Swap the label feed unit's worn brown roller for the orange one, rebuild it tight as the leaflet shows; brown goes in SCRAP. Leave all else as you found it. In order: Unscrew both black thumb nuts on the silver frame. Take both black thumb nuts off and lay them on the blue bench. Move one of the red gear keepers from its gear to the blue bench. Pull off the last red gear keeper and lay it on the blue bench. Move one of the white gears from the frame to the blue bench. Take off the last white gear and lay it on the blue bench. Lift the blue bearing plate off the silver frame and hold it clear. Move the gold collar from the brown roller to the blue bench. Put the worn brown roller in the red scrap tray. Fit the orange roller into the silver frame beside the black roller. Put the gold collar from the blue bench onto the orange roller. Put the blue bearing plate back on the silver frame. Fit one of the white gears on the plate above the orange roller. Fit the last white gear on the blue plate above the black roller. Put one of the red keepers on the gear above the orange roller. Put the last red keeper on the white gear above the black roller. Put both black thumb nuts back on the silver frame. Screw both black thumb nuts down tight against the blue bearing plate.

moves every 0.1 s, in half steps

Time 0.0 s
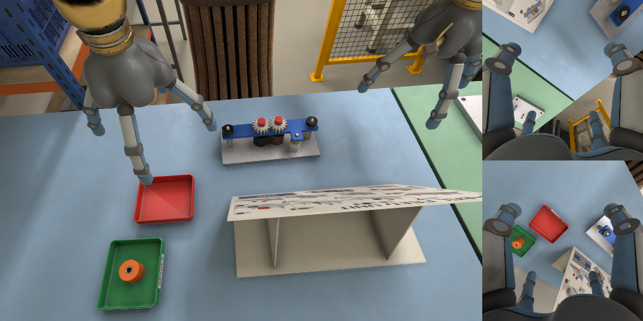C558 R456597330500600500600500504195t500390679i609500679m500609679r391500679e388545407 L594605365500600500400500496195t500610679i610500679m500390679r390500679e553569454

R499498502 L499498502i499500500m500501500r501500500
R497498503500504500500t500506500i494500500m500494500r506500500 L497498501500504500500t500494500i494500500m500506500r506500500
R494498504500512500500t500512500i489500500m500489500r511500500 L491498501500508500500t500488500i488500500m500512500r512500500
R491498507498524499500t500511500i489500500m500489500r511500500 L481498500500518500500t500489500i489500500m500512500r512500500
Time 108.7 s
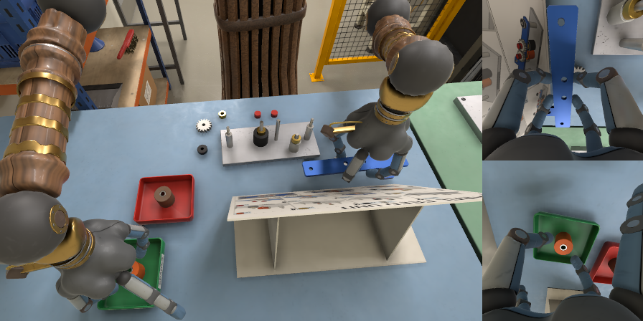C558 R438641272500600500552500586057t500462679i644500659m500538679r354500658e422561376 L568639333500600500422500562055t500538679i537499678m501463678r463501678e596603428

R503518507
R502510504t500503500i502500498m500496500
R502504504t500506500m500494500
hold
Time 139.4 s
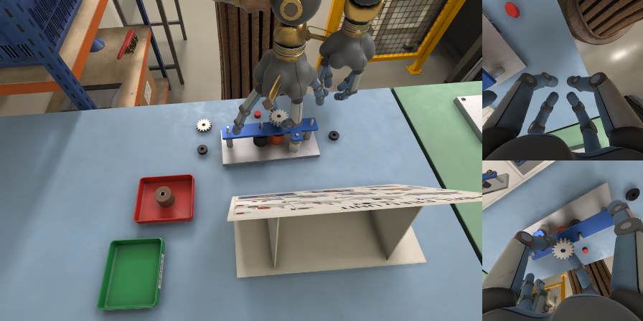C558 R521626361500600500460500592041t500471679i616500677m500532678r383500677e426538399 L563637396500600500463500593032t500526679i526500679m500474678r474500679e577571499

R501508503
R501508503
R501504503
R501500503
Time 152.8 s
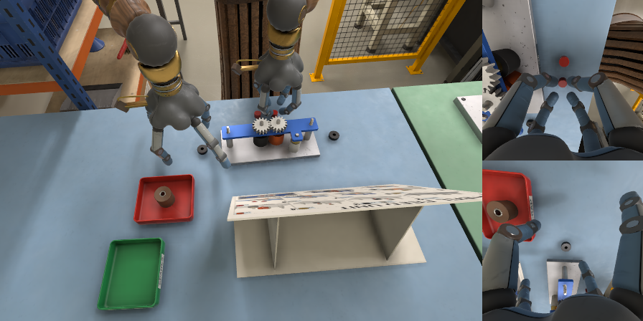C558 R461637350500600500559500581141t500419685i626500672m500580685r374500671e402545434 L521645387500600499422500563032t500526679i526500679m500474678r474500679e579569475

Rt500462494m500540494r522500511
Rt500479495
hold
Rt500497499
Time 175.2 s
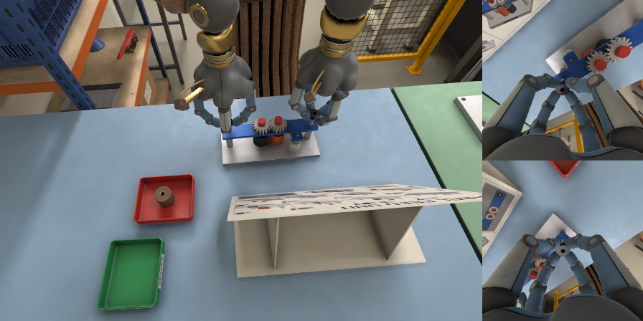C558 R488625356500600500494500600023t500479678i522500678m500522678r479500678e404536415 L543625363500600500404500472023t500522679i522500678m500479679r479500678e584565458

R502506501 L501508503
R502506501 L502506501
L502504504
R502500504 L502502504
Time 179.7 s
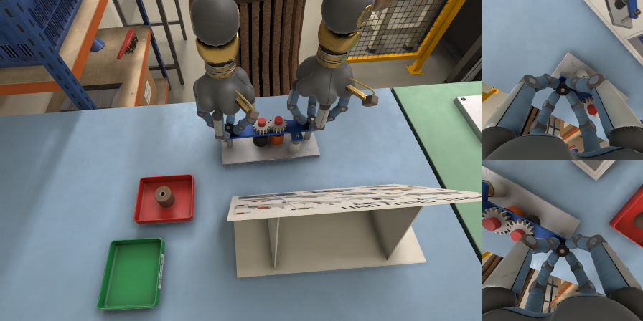C558 R488631356500600500403500524026t500477679i522500678m498523679r476500680e466571457 L543631362500600500487500401026t500523679i522500679m499477680r476501680e620543430

R503500502t500498500i502500500m500501500r499499500 L502500501500514500500t500501500i503500500m501498500r499499499
Rt500496500i504500500m499502499r498499499 L501498503t500503500i504500500m500497500r498499499
Rt500495500i506500500m500505499r495500499 Lt500506499i505500500m500494499r494499499
Rt500496500i505500501m501505499r495500499 Lr494499499
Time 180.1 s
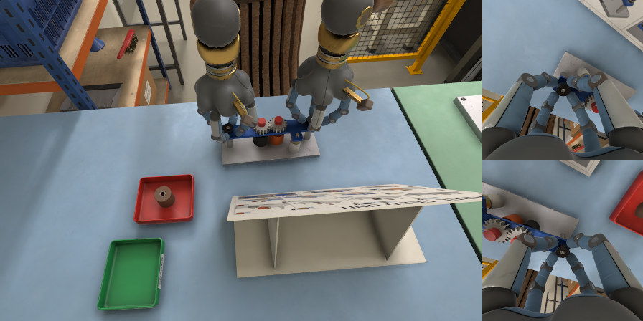C558 R488631355500600500405500531032t500474679i525500678m498526679r474499679e466571457 L543632362500600500481500402031t500525679i525500679m500475679r475500679e621542430

Rr497501500 Lt500503500r497500500
R499500506t500499500m501501500 L500498500i502500500
R498500508 L498498499
Rm501499500r501500500
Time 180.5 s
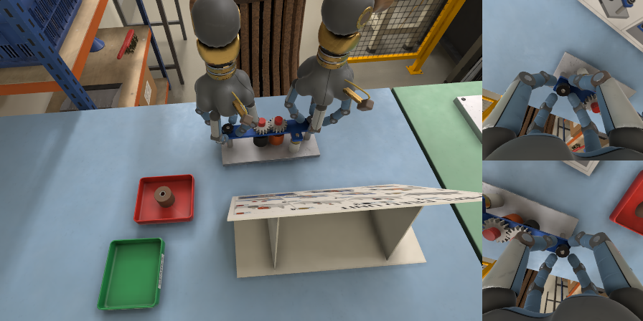C558 R488632356500600500405500531039t500471679i528500679m499530679r470500679e464571457 L543631362500600500481500402040t500530679i529500679m500470679r471500678e620542429

Ri501500500
L501498503
L501498503500498500500
R501498505500470500500 L501498503500470500500
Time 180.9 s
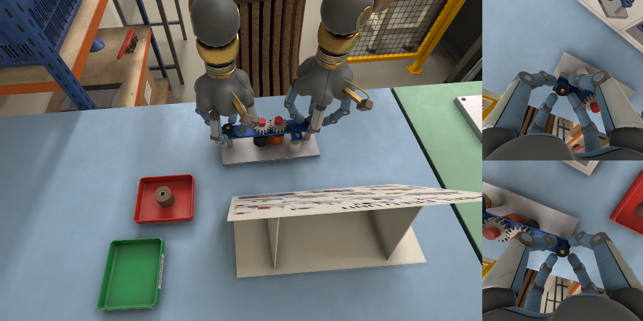C558 R488632356500600500405500531038t500471679i529500679m500529679r471500679e464571457 L543631362500600500482500402040t500530679i529500679m500470679r471500678e620542429

R500498504500432500500e511500502 L501498503500432500500
R500498504498410499500e506500501 L501498503500410500500
R499498506498404499500 L501500503500404500500
R499498506500404500500e504500498 L501500503498404499500
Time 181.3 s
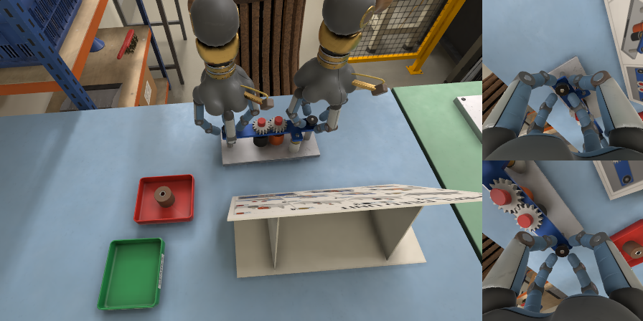C558 R488631356500600500404500471038t500471679i529500679m500529679r471500679e462571457 L543631362500600501541501409040t500530679i529500679m500470679r471500678e615549436

R501500505500402500500e500498496 L499500502498404499500
R501500505500400500500 L499498502498402499500
R500500504499398502500 L501500503501398498500
R500498504498394499500 L500500504501394498500
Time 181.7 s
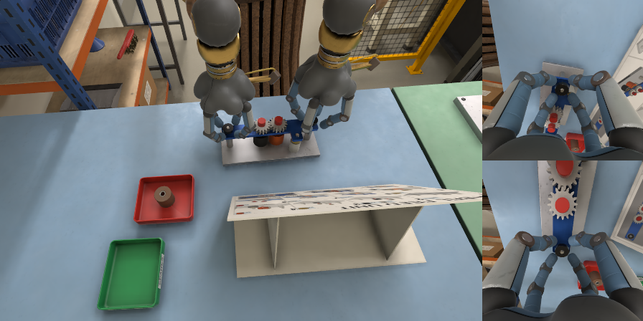C558 R489632356500600500451500413038t500471679i529500679m500529679r471500679e454570455 L543631362499600501593501462040t500530679i529500679m500470679r471500678e607556444

R498498503498392499500 L499498502498392499500e465520523
R498498503501394498500 L499498502498394499500
R500498504501396498500 L501498503499396497500
R501498503501396498500 L501500503501396498500
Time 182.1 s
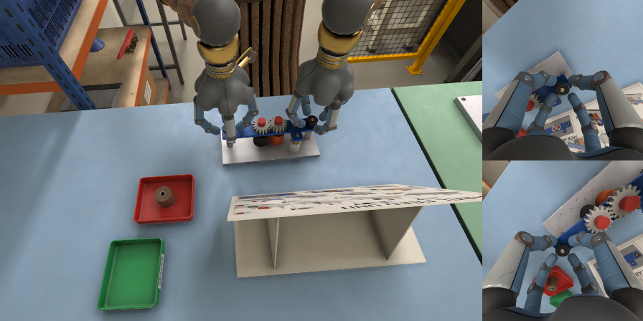C558 R488632356500600500529500404038t500471679i529500679m500529679r471500679e433564445 L543631362500600501591500541040t500530679i529500679m500470679r471500678e599560450

R501498503501396498500 L501500503498396499500
R501496503501398498500 L502498504498398499500
R501496503500398500500 L502498504500400500500e481506508
R502496504501400498500 L502498501500400500500
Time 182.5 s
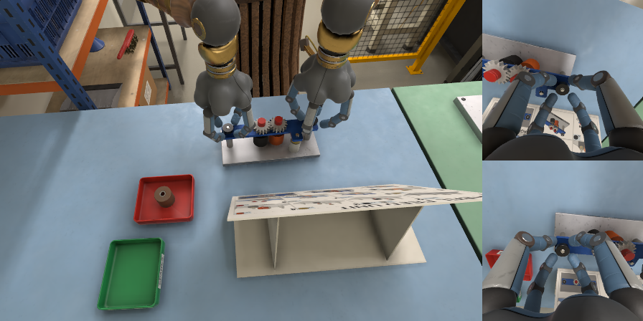C558 R488631356499600500588500453038t500471679i529500679m500529679r471500679e417553432 L543631362500600501535499594040t500530679i529500679m500470679r471500678e593562453

R501498503501400498500 L502498501498400499500
R501498503501400498500 L501498503498400499500
R501498503501400498500 L501498503500400500500
R501496503501400498500 L502500504500400500500
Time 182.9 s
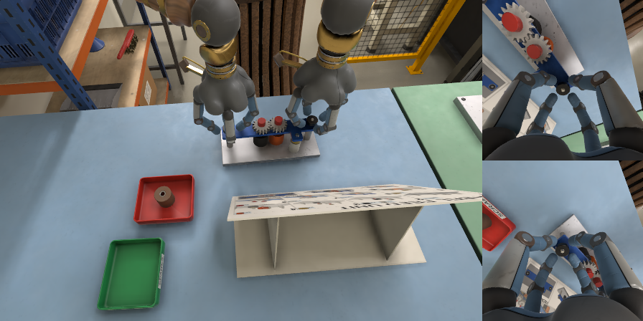C558 R488632356500600500596500528038t500471679i529500679m500529679r471500679e407540418 L543631362500600501461499592040t500530679i529500679m500470679r471500678e589564456

R501496503500400500500 L502498504498400499500
R501498503498400499500 L501498503498400499500e492502502
R501498503501402498500 L501498503500402500500
R501496503501402498500 L503498502500402500500
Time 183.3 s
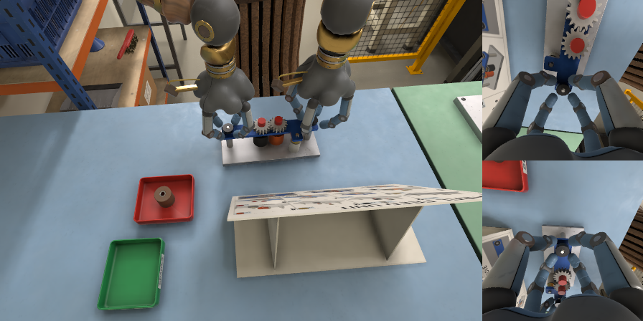C558 R488632356500600500551500586038t500471679i529500679m500529679r471500679e402526404 L543631362500600501408500539040t500530679i529500679m500470679r471500678e586564457

R501496503500402500500 L501500503498402499500
R501498503500402500500 L501498503498402499500
R501496503500404500500t500504500i496500500m500497500r504500500e508446451 L502498504500404500500t500496499i497500500m500503500r503500500
R501496503500404500500t500505500i495500500m500496500r505500500 L502498504500404500500t500494499i496500500m500504500r504500500
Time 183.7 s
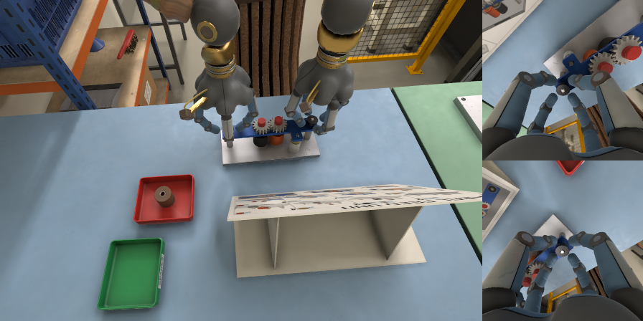C558 R488631356500600499479501598037t500472679i529500679m500529679r471500679e403512392 L543631362500600501406500467038t500529679i529500679m500471679r471500679e583565458

R501498503500408500500t500505500i495500500m500496500r505500500 L501498503498406499500t500495500i496500500m500504500r504500500
R502498501501438498500t500505500i495500500m500495500r505500500 L501498503498438499500t500496500i495500500m500505500r504500500
R501496503501476498500t500505500i495500500m500495500r505500500 L501500503500476500500t500496500i495500500m500504500r504500500
Rt500505500i498500500m500495500r506500500 Lt500496500i495500500m500505500r505500500
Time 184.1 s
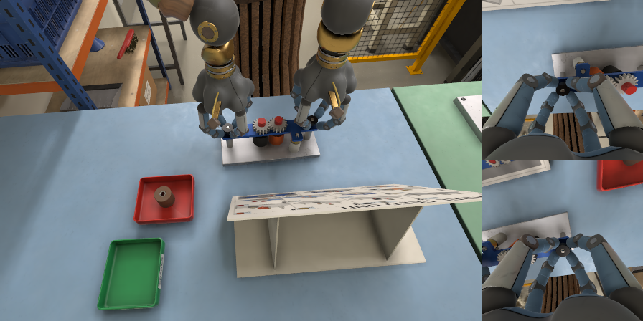C558 R488631356501600500437501577027t500477680i524500679m500524679r477500679e405504385 L543631362500600501431501428027t500523679i524500679m500476679r476500679e582565459

Rt500503499i497500499m500498499r503500499 Lt500501500i495500500m501500500r502500500
Rt500508495i489500494m500491495r511500494 L502498504t500498499i497500498m500503498r503500498
R501500503t500513492i481500490m500483490r518500489 Lt500493496i489500494m500511494r511500494
R501498503500514500500t500516491i478500488m500480489r521500488 L501500503500516500500t500487493i483500489m500518490r518500490
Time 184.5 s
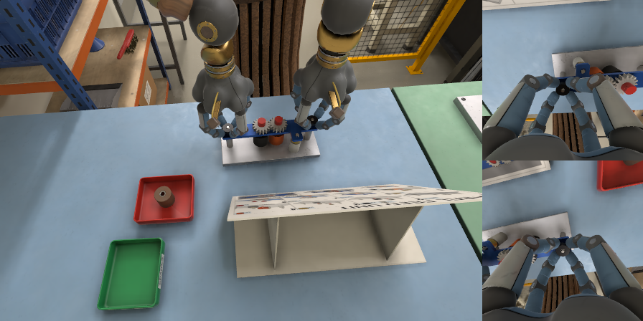C558 R488631356501600500437501578024t500479679i522500679m500522678r479500679e405505385 L543631362500600501431501428026t500522679i522500679m500477678r477500679e582565459

R501498503500550500500t500514493i481500490m500483491r518500490 L501498503500552500500t500486493i480500489m500520490r520500489
R501498503500580500500t500512493i483500490m500484491r517500490 L502496504499584502500t500487493m500519490e515496490
R501496503500590500500t500513493i482500490m500483491r518500490 L502496504499596502500
R501498503502590501500t500514492i480499489m500481490r520500488 L503498502500596500500t500487493
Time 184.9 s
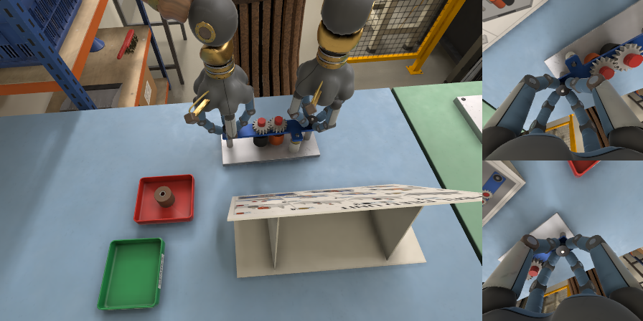C558 R488631356501600500483500599023t500479679i522500678m500522678r479500679e402513393 L543631362500600500404500474023t500521678i521500678m500478678r478501678e584565458

R501498503502592501500 L502498501500596500500
R502498504499594502500 L503496502500598500500
R501498505499594502500 L503496502500600500500
R501496505499594502500 L503498502500600500500
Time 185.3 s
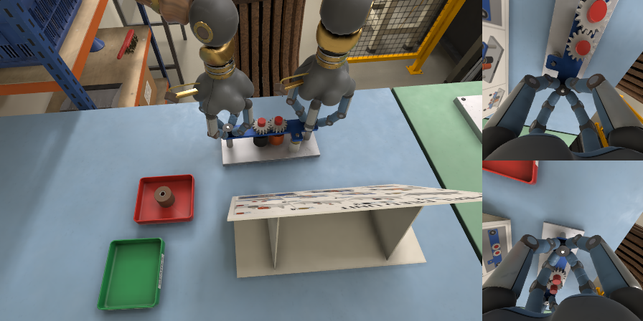C558 R488631356501600500551500586023t500479679i522500678m500522678r479500679e402526404 L543631362500600500411500546023t500521678i521500678m500478678r478501678e586565457

R502498504500594500500 L503498502499600502500e521492485
R502498504500594500500 L503496502500600500500
R502496504500594500500e530564560 L503496502500600500500
R502498504499594502500 L502498501500600500500
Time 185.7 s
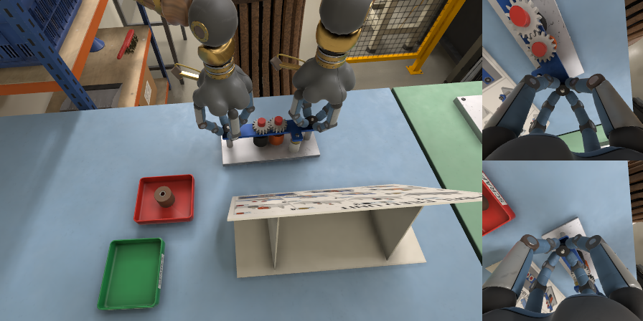C558 R488631356501600500595499531023t500479679i522500678m500522678r479500679e406539418 L543631362500600500468500595023t500521678i521500678m500478678r478501678e590564456

R502498504499594502500 L502496501500598500500
R502496504500594500500 L503496499500598500500
R502496504500594500500 L503498499500600500500
R503498502500594500500 L502496501500602500500e528488477
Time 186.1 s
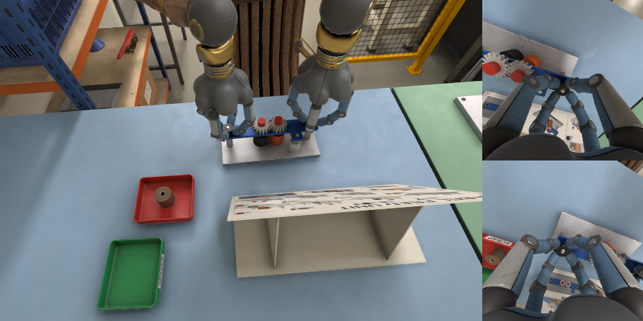C558 R488632356501600500592499461023t500479678i522500679m500522678r479500679e415552431 L543631362500600500541500591023t500521678i521500678m500478678r478501678e593563454

R503498502501596503500 L503496499500602500500
R503496502501598503500i480500489m500481489r520498489 L503498499500602500500i481501489r519499489
R503496502499598502500 L503496499502604501500
R503498502500598500500 L502496501501606503500e537480469
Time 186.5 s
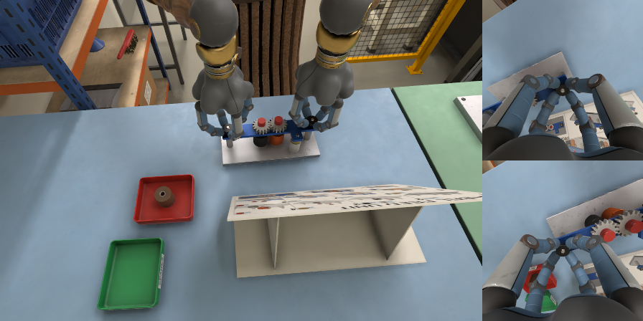C558 R488632356501600500541500409023t500479679i522500679m500522678r479500679e429562443 L543631362501600501594499535023t500521678i521500678m500478678r478500678e599560450

R503496502500600500500 L500496500499606502500
R502496504499602502500 L500496500499608502500
R502498504499604502500 L500496500500610500500
R503496502499604502500 L500496500500610500500
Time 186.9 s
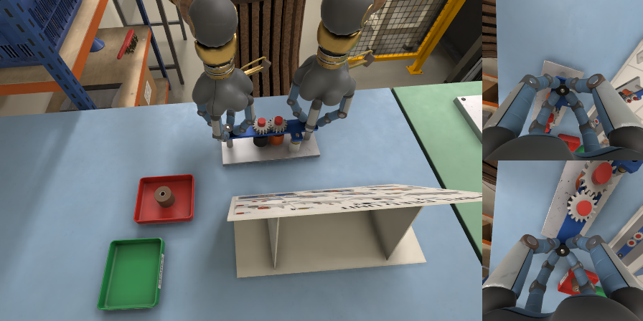C558 R488632356501600500466501406023t500479679i522500679m500521678r479499679e449569453 L543631362501600500589500455023t500521678i521500678m500478678r478500678e608556444

R503496502499602502500 L500496500499608502500e542462457
R502498504499600502500 L500496500499606502500
R502496504499596502500t500510495i487499493m501488494r514500493 L500496500502604501500t500491495i487500493m499512494r512500494
R501496503499592502500t500502499i497500499m500497499r503500499 L499496502502598501500t500498499i497500499m500503499r503500499
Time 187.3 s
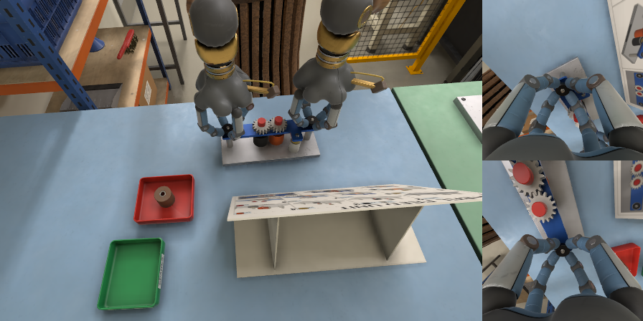C558 R488632356501600500414501448023t500479679i521500679m499521678r479499679e461571457 L543631362501600500539500408023t500521678i521500678m500478678r478500678e616548435

R501498503500588500500t500499500i501500500m500501500r499500500 L499496502499592502500t500501500i501500500m500499500r499500500
R502498504500560500500t500499500i501500500m500501500r499500500 L501498503499564502500t500501500i501500500m500499500r499500500
R502498504499524502500t500498499i502500499m500502499r499500499 L501498503502526501500t500502499i502501499m500499499r498500499
Rt500498499i502500499m500502499r498499499 Lt500502499i502501499m501498499r498500499
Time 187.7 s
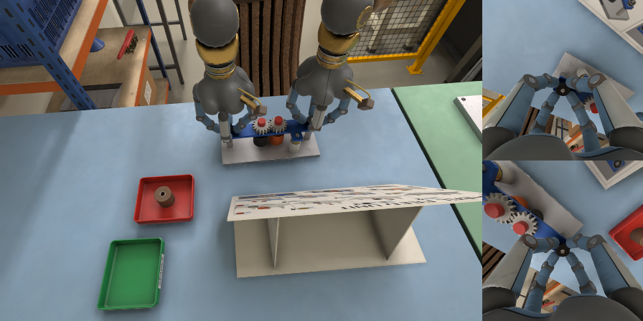C558 R488632356500600500400500499028t500477679i523500679m500524679r476500680e464571457 L543631362500600500483500401028t500523678i523500679m500476678r476501678e620542430

Rt500494500i506500500m500505499r495499499 L499498502500500500500t500505500i506501500m501495500r495499500
Rm500506500r494500499 Lt500505501
Rm500504501r496500500 Li504500501m500497501
Rm500501501
